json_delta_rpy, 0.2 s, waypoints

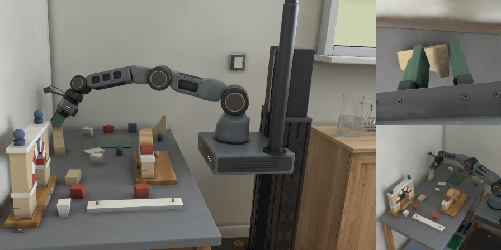R 782 -149 118, 56 13 -82, 22 -97 0, 31. Base. Camera 504 1375 510, -18 -95 -25, -98 17 5

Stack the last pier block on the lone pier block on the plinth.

{"arm": {"position": {"x": 1.4, "y": -0.3, "z": -3.1}, "rotation": {"roll": 0.0, "pitch": -0.1, "yaw": 0.0}, "grip": 0.00}}
